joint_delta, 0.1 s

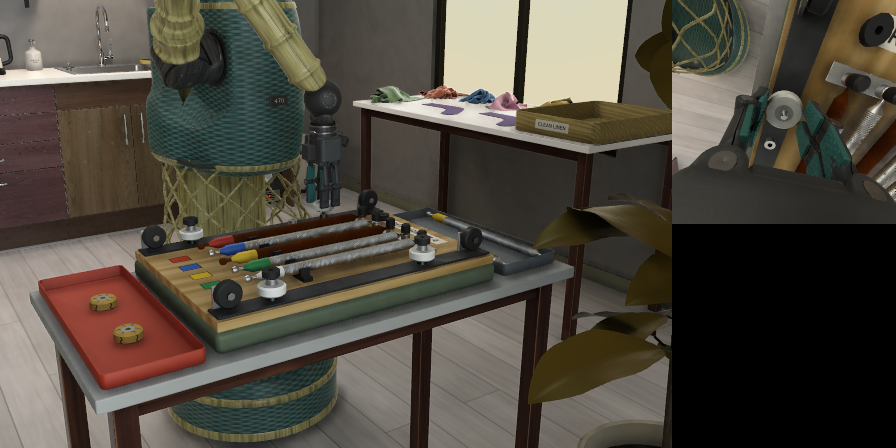R joints 134 21 27 128 -70 -36 -12, 561 -126 115, -1 -1 -100, 99 -10 -1, 47. Torso joints 583. Base. Camera 1875 -1136 556, -75 60 -29, 62 78 -1

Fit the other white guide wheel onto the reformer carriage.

R497497497499496505503491 B500500500
